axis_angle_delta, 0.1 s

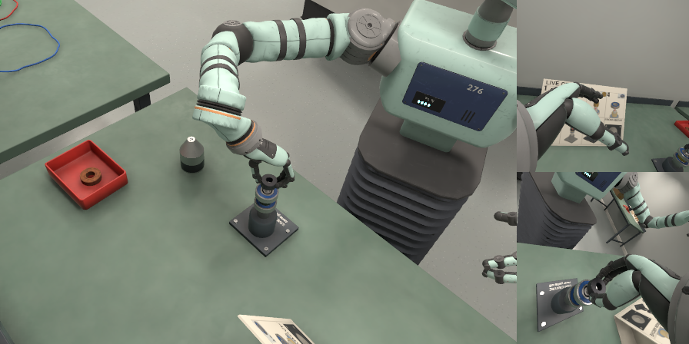R 487 -259 173, 0 0 -100, -36 93 0, 24, tips 13 22 104, 20 59 105, 5 58 105. L 563 96 349, 0 -84 -55, -100 5 -8, 81, tips 13 10 103, 18 -89 104, 3 -89 105. Base. Camera 993 -79 806, -61 -25 -75, -46 88 8

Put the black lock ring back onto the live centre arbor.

right position: 0.1 -0.1 -1.1; gripper: 0.9; thumb: 0.1 1.7 -0.5; index: -0.1 -0.9 -0.2; middle: 0.0 -0.7 -0.3
left position: 0.0 0.0 0.0
